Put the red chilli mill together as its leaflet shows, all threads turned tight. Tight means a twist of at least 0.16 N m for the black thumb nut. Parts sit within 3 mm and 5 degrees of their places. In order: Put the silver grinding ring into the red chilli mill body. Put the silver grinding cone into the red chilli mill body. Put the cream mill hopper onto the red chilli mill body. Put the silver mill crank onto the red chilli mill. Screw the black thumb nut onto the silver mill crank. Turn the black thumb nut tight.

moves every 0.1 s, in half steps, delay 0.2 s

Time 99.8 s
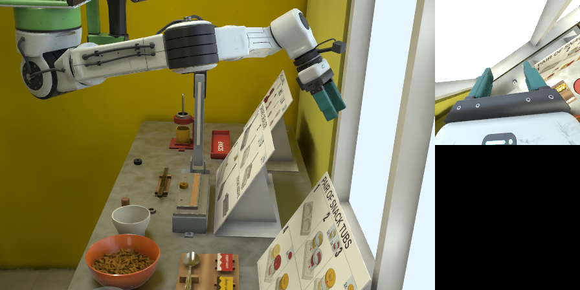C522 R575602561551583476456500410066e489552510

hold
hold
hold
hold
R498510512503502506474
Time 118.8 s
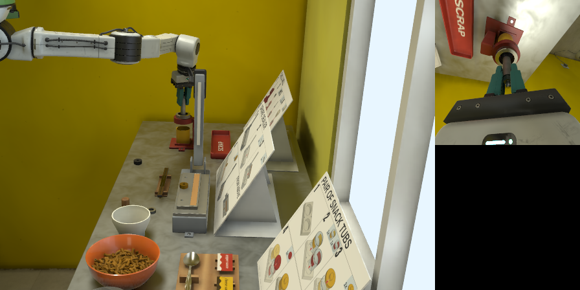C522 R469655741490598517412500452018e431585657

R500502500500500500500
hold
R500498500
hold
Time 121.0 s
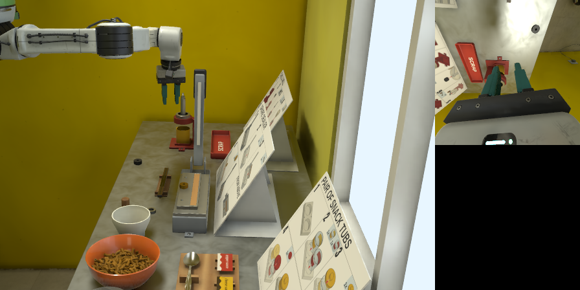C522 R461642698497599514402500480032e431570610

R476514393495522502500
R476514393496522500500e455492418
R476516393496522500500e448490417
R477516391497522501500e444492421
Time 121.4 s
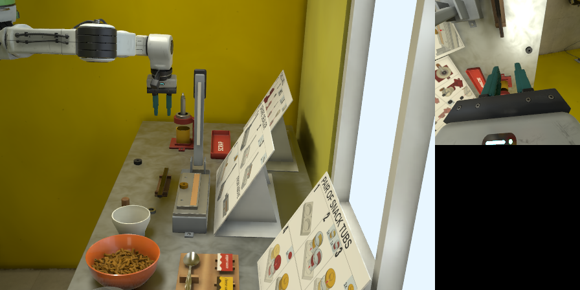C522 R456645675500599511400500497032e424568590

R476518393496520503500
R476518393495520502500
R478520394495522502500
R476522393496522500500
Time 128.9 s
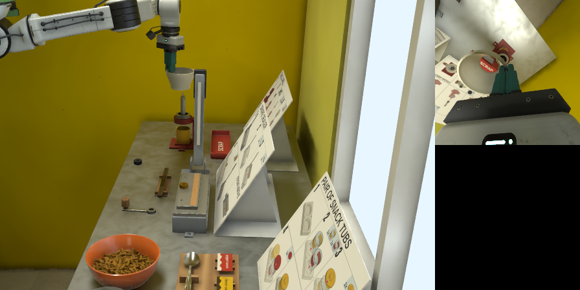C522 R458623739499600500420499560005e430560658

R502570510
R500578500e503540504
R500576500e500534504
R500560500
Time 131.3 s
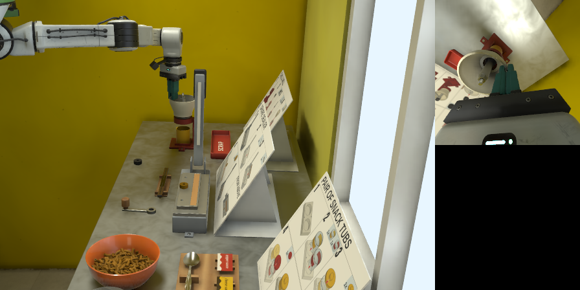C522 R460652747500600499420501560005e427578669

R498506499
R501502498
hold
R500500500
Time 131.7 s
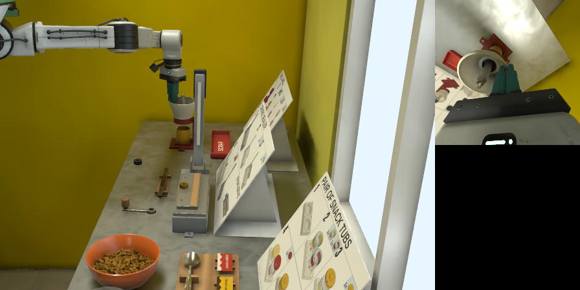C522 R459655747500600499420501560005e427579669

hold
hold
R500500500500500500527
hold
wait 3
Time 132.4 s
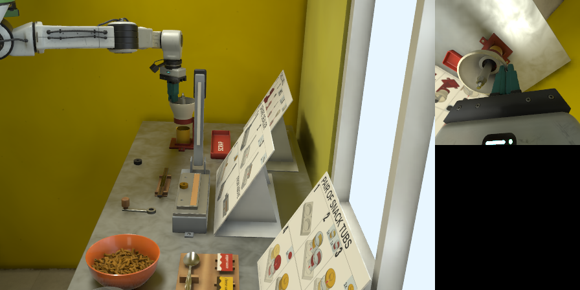C522 R460655747500600499420501560006e427579669

hold
hold
hold
R498482499502500501515
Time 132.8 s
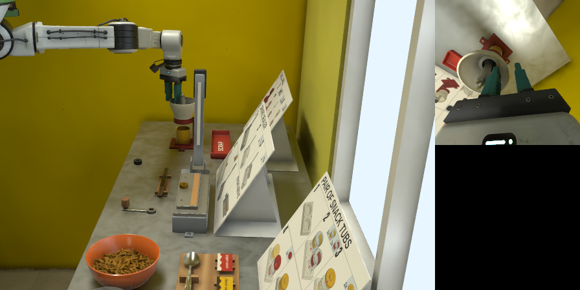C522 R460655747500600499420501560032e427579669

R496464498
R489458494500502500500
R479464484500504500500
R468472457500508500500e520468443
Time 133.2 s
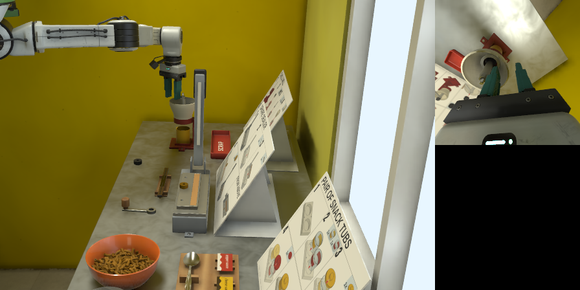C522 R459651747500600500420500560035e428578668

R468480427500514500500e524464414
R472492407499520502500e522472397
R477500396499522502500e518484392
R483504390499522502500e511488391
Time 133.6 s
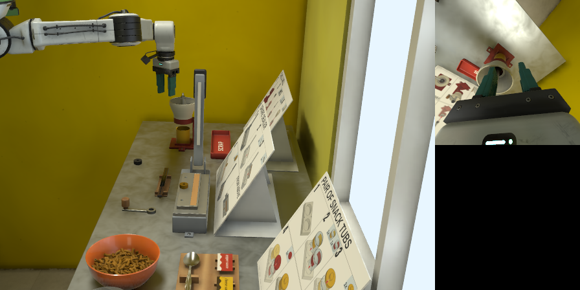C522 R453645736501600500425501566047e432571656

R487508390499522502500e504490392
R492514390499522502500e498492395
R494516389500522500500e492494394
R496516390500524500500e486498396
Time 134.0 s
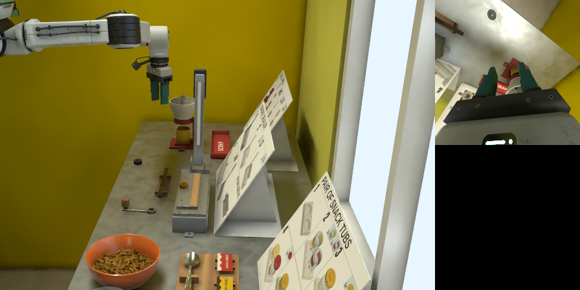C522 R450646713500600500436500577047e434568634

R498516391500524500500e481496402
R497520393499522502500e476500407
R500520392499522502500e470500406
R500520392500522500500e465498410
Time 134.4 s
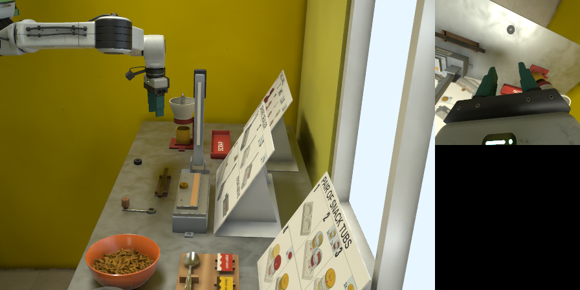C522 R450650690500600500450500587047e432567612

R502522393500522500500
R502524393500522500500
R503526394500522500500
R503526394500522500500e451504425
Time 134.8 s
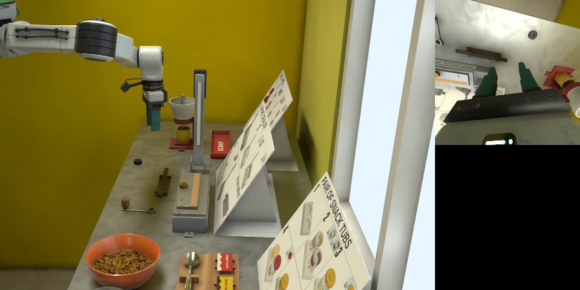C522 R450655667500600500465500594047e425567592

R503528394499520502500e450504431
R505530395500520500500e448506435
R505532395500522500500
R507534395500522500500
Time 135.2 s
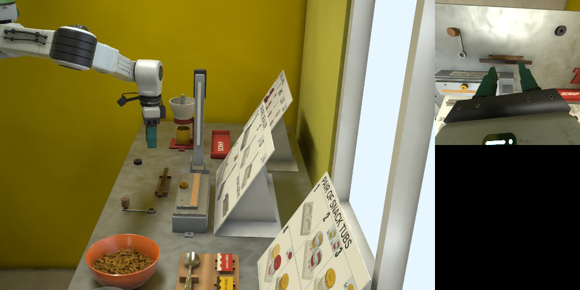C522 R451661644500600500480500598047e415569576

R508538398500520500500
R508542398498520499500e457516462
R509544404498520499500
R511550413500518500500
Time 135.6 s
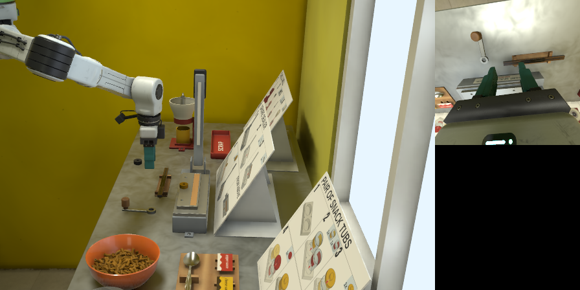C522 R453668622500600501496499600047e403572564

R510552429500514500500
R508544454500510500500
R505536478
R504524493
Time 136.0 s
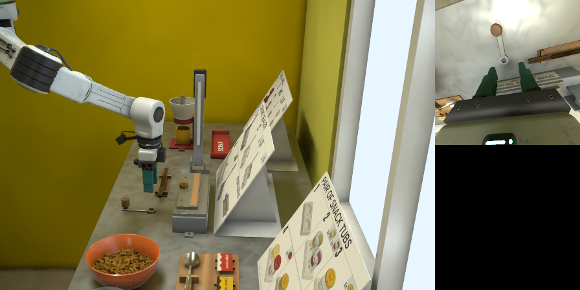C522 R455678607500600500507500600047e396578558

R501512498498500499500
R500504500
hold
hold
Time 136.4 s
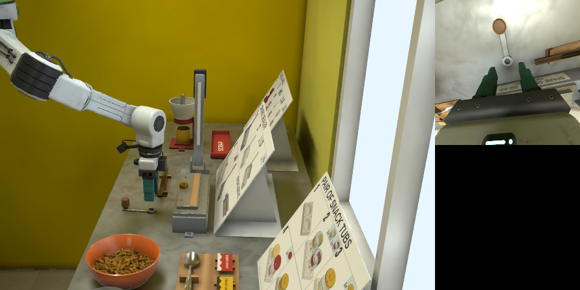C522 R455683604500600500509500600047e396582558

hold
R499514502
R497528501e504514505
R498544499e507524508
R501548498
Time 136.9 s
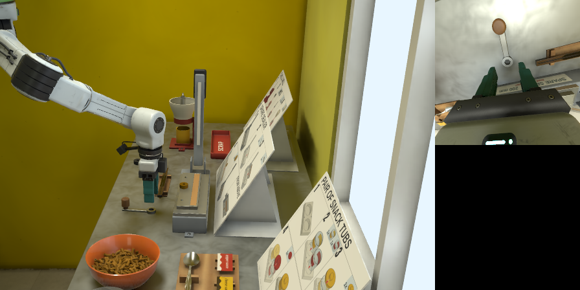C522 R455686604500600500509500600047e396583558

R499542502
R499528502
R500516500
R501510498
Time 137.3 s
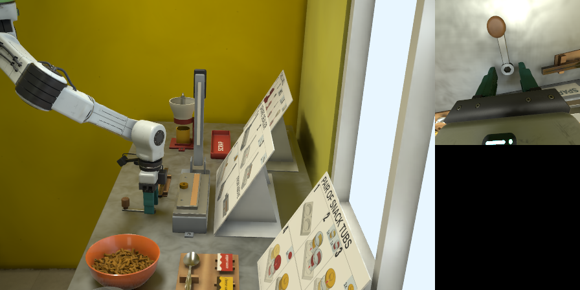C522 R455695604500600500509500600047e397589560

hold
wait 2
R500500500500502500469
hold
R500500500500500500500
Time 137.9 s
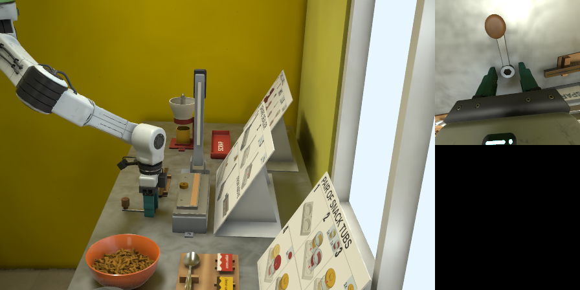C522 R455696604500600500509500600047e397591561

hold
hold
hold
hold
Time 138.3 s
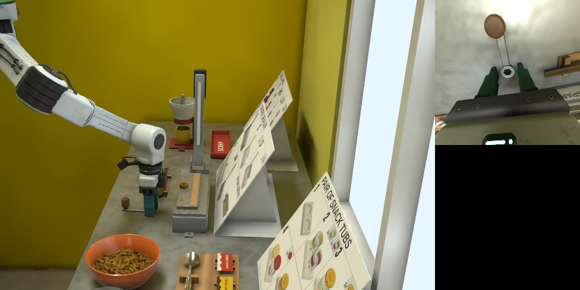C522 R455697604500600500509500600037e397591561

hold
hold
hold
R497480501
R495458502
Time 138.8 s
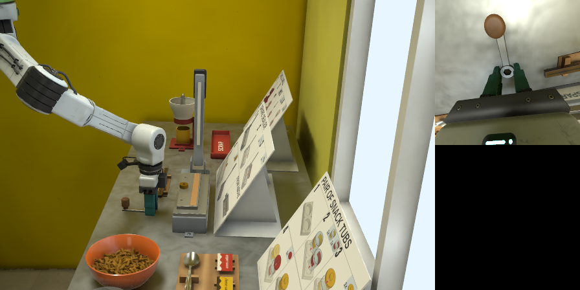C522 R455697604500600500509500600028e397591561

R490432506500498500500e492446485
R483414516500496500500
R479402527499492502500
R482400540501486503500
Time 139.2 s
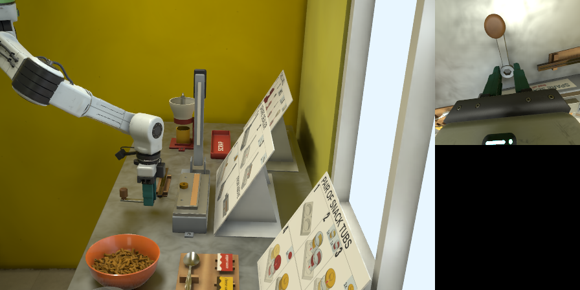C522 R454686605501600500508500600028e396585559

R486406553502480501500e512432511
R490412567500476500500
R495420579500474500500
R497430584501470503500
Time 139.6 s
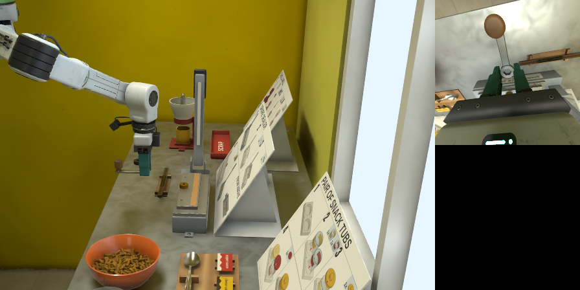C522 R450666614501600500497500600028e396571558

R501436590499468502500
R504444597500466500500
R508452601500464500500e553472559
R510458602502464501500e555480567
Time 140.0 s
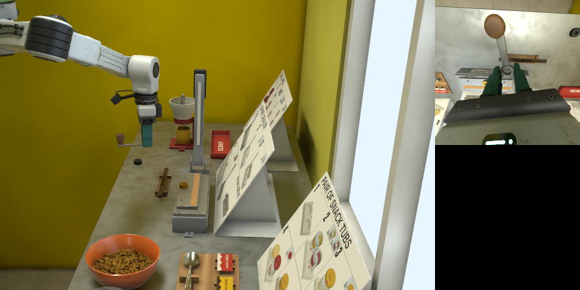C522 R450651632500600500475500597028e403561565

R513462606500464500500e555486571
R514468604500462500500e554492575
R515474607500460500500e553496581
R516476608500462500500e549500584
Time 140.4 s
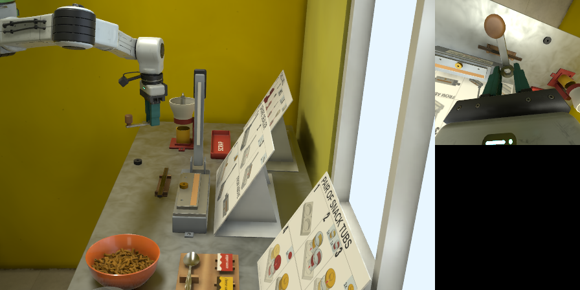C522 R452644651500600500454500589028e415557579

R516480608500462500500e546504589
R518484608500462500500e541508591
R518486608500460500500e536510595
R520488609500460500500e531514597
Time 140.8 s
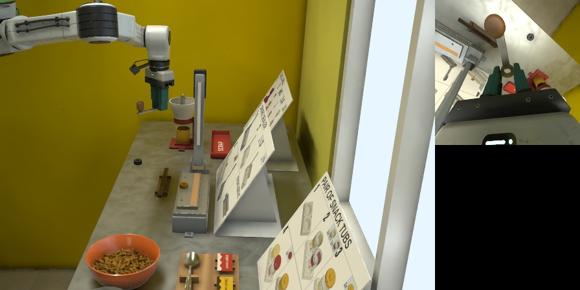C522 R455638677500600500428500569028e425557597

R521492608501460498500e525514599
R523496609503462499500e521518603
R523498609500462500500e515522607
R524502607500462500500e508524610
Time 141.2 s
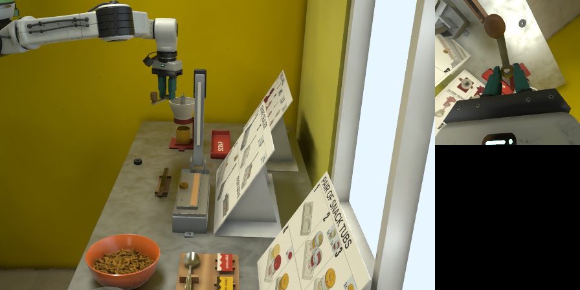C522 R459636700500600500411500545028e432560618

R525504608501460498500e500522613
R526506606501462498500
R527510600501464498500
R526516585501468498500
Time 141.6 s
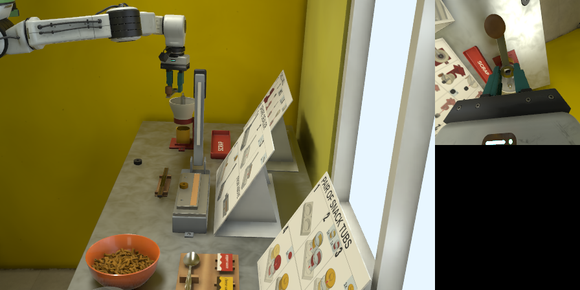C522 R464637724499600500402499518028e434564641

R522520558501478498500
R516520531501488498500
R508516511
R504510502
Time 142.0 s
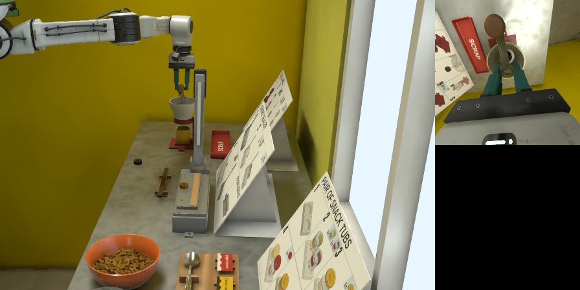C522 R469641739499600500400499498028e430571663

hold
hold
hold
hold
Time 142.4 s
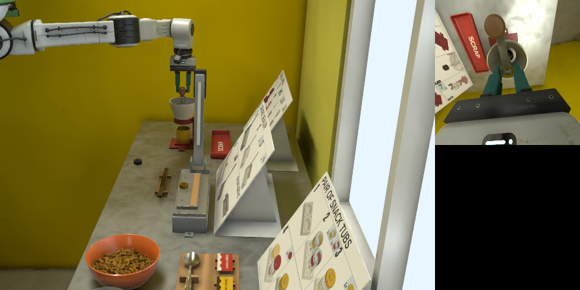C522 R470643740500600500400500497028e429573665

hold
hold
R500500500
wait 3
R498500499498500499500
R499504497
R501508498
R501510498
R500510500
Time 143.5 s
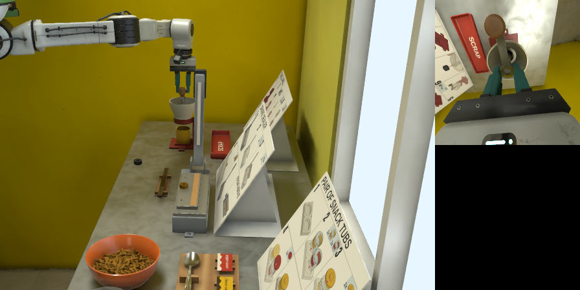C522 R470643740500600500400500497028e429573665

R497510501e502500501
R497508501e499500502
R500506500e499502502
R501506498e500504500
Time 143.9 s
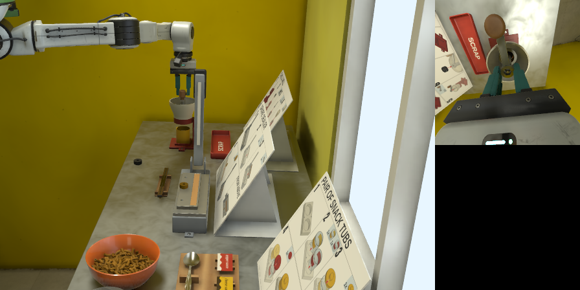C522 R470646740500600500400500497028e429575665

R500504500
R500506500
R500506500
R498506499
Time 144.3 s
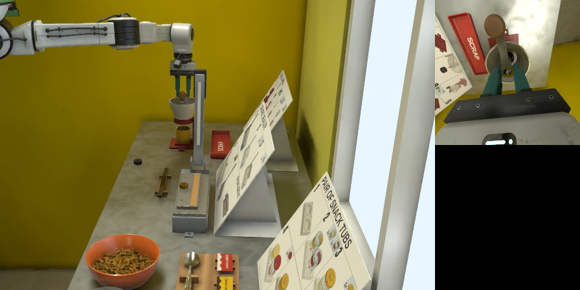C522 R470647740500600500400500497028e429575665

R498508499
hold
R501502498
hold
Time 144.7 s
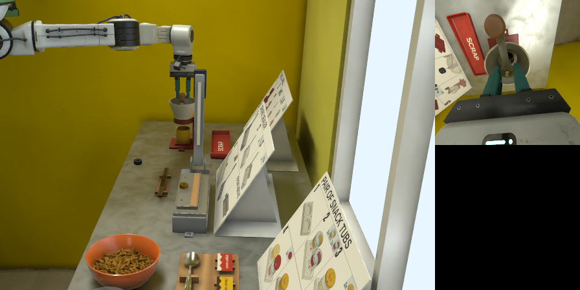C522 R470649740500600500400500497028e429576665

hold
R500500500500500500519
hold
hold
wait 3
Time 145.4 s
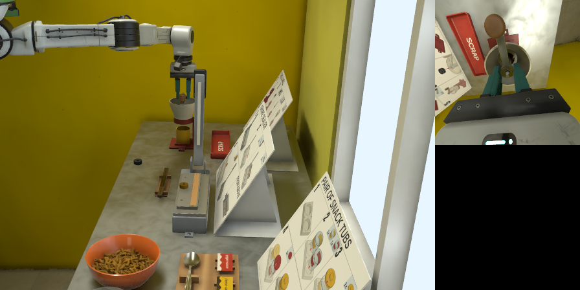C522 R470649740500600500400500497028e429576665

hold
hold
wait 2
R498482499
R498464499
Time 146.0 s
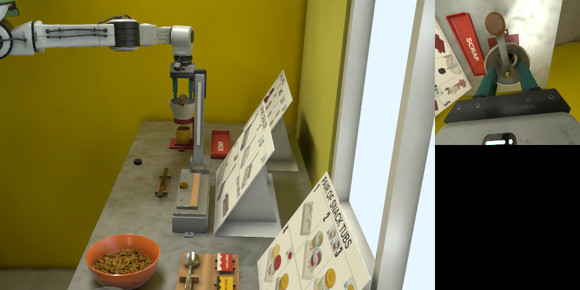C522 R470649740500600500400500497047e429576665

R492450503
R483446507500496500500e500462496
R465450502500488500500
R449458489500480500500
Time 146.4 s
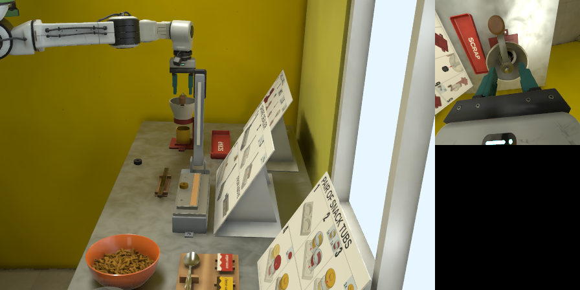C522 R469645740500600500400500497047e429573664

R436480467500468500500
R431504446500456500500e518486422
R435528430499448502500e516498416
R440544424499446502500e512508412
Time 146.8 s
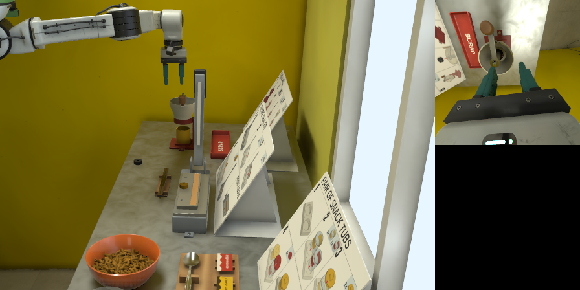C522 R461635739501600500401501486047e431566656

R447556421499448502500e509520417
R450560422499452502500e505522421
R454564424499454502500e501526424
R458570424500456500500e498532429
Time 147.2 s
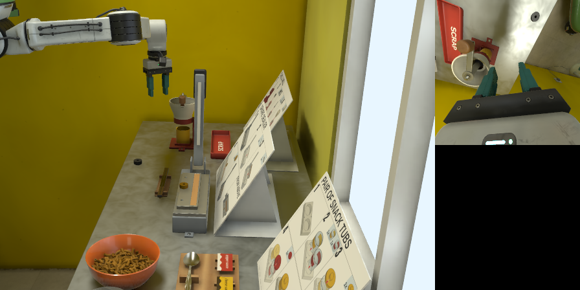C522 R447643722501600500415500447047e434567638

R463572427500458500500e496534437
R468576432499460502500
R471582435499462502500
R476586438500466500500e491542457
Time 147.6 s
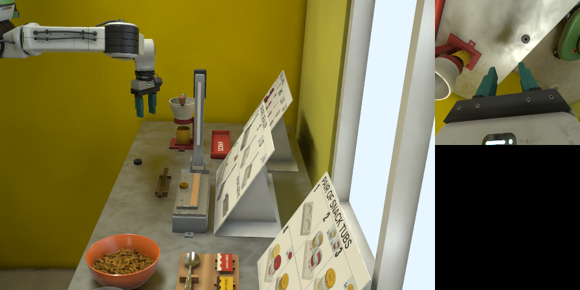C522 R438658706501600500437500422047e434574624

R482582448500472500500e491540466
R489578460500480500500e491542478
R495562475500488500500e493538487
R502542488e496526495
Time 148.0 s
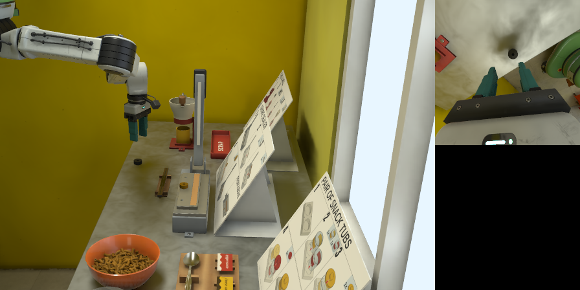C522 R433675693500600500458500409047e432582614

R502524496e498512499
R500512500
hold
R500502500
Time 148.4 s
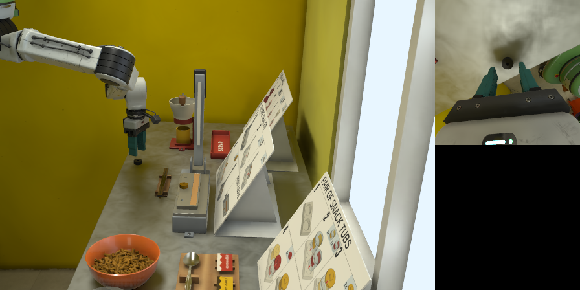C522 R433686690500600500463500407047e431588613

hold
hold
R500516500
R500534500
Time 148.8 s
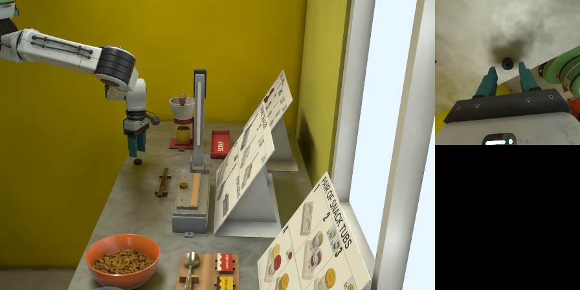C522 R432686690500600500463500407047e431589613

R498540499
R498534499
R500524500
R500514500
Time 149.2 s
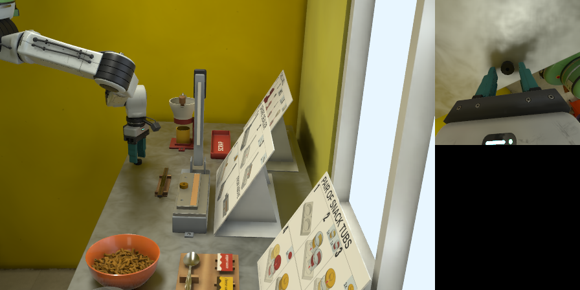C522 R432693690500600500463500407047e431593614

R500506500
hold
hold
R500498500500500500469
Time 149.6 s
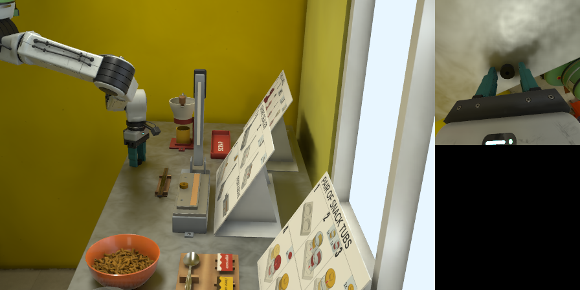C522 R432696690500600500463500407047e430596615

hold
hold
hold
hold
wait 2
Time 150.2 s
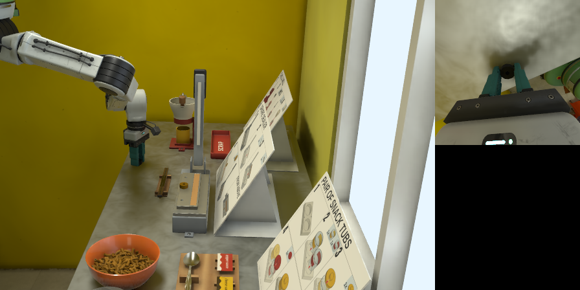C522 R432696690500600500463500407029e430596615

hold
R497484501
R496464503
R490442515500496500500
R485426528500490500500e512450515
